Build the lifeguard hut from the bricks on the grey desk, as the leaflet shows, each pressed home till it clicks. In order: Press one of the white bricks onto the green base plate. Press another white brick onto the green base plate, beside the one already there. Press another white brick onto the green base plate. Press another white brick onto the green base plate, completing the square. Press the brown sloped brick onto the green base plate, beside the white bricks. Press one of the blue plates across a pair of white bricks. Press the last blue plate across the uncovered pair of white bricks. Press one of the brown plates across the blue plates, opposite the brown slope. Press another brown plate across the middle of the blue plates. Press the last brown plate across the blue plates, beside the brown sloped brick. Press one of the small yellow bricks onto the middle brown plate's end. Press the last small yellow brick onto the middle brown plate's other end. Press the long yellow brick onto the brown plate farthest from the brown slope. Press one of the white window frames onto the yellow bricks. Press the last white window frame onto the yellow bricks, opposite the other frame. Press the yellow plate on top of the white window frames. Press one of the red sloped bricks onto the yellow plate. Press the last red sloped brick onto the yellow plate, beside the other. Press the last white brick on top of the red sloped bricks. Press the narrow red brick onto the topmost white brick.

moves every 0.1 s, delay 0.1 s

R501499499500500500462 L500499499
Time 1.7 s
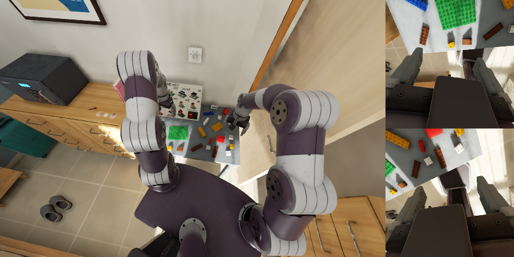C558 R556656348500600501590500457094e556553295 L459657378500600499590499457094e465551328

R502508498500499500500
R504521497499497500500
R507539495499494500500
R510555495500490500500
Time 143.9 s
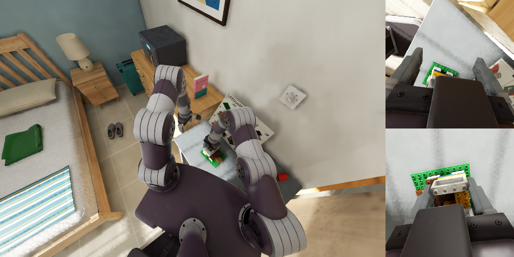C558 R526711341485598487435500576063e540592318 L487687373500600500551500586094e481568340

hold
R500499500502500498500
R500497501504499496500
R500498501504499496500
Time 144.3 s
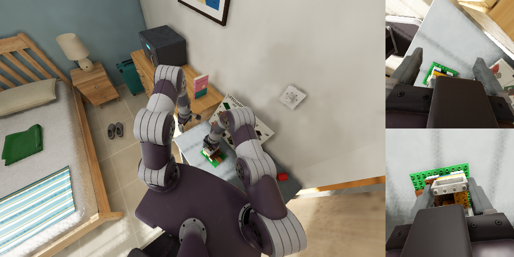C558 R526711341487598489435500576063e540592318 L487687374500600500551500586094e481568340

R501500499
R501501498
R501501498
hold
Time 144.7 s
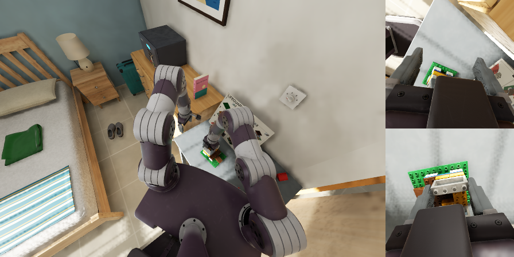C558 R526711341489599491434499575063e538591318 L487687374500600500551500586094e481568340

R500501499
hold
R501502499
hold
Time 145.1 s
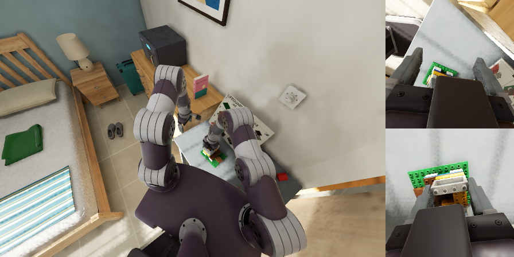C558 R526711341490599491434500575063e538592318 L487687374500600500551500586094e481568340

hold
R500504499
R500507499
R501508499
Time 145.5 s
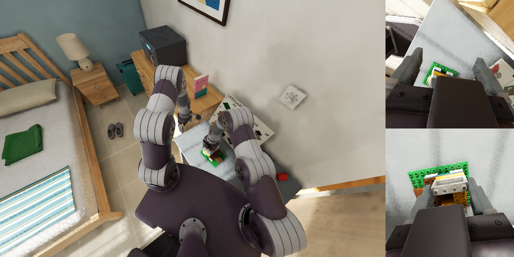C558 R526712342489599491434500575063e538592318 L487687374500600500551500586094e481568340

R501507499
hold
hold
R501504499
R501502499500500500511
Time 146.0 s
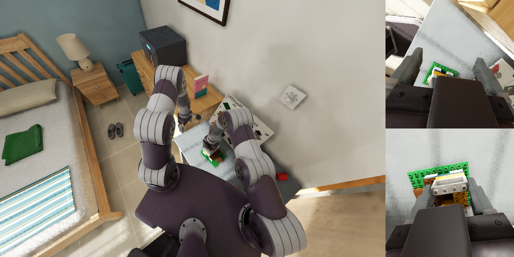C558 R526712342489599491434500575063e539593319 L487687374500600500551500586094e481568341

R500501499
hold
R500498498
hold
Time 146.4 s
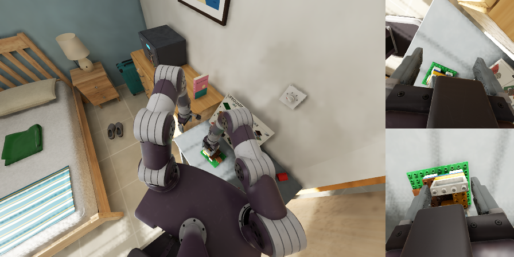C558 R526713341489599491434500575074e538593318 L487687373500600500551500586094e481568340

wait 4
R501499499
hold
R501499499
hold
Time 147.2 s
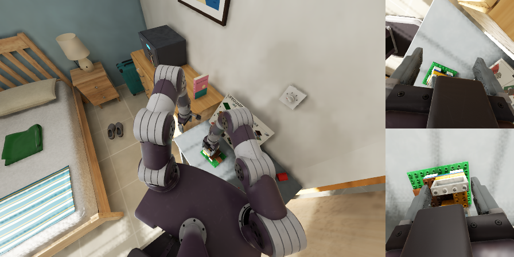C558 R526713341489599491434500575074e538593318 L487687373500600500551500586094e481568340

hold
R501486499
R502472498500501500500
R509462493501507498500
R519461487501515496514
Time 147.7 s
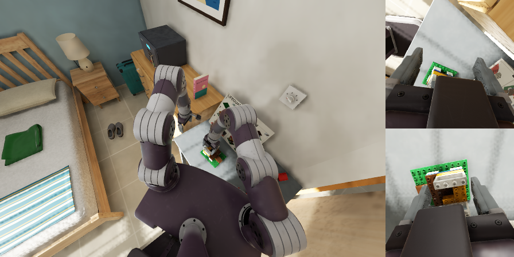C558 R527705341489599492435499576074e539588317 L487687373500600500551500586094e481568340

R533472479500523495500
R544488472500528494500
R550501468501531494500
R549508468501532493500
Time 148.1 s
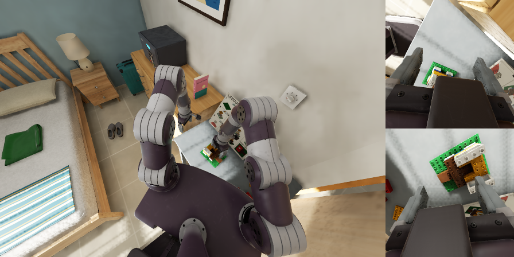C558 R541696332494600496465501594088e546574313 L487687374500600500551500586094e481568340

R546512469501531494500
R543514471501528496500
R544517469501525497500
R548522464501521499500
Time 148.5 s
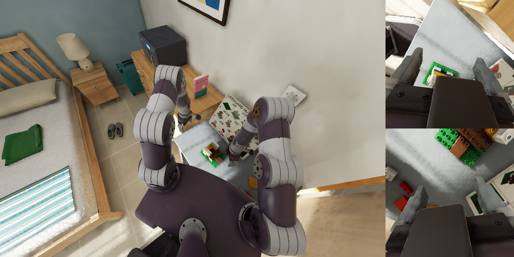C558 R561701321500600499507501600088e558574313 L487687374500600500551500586094e481568340

R552526460501514500500
R555526460500507500500
R556527461
R555529461
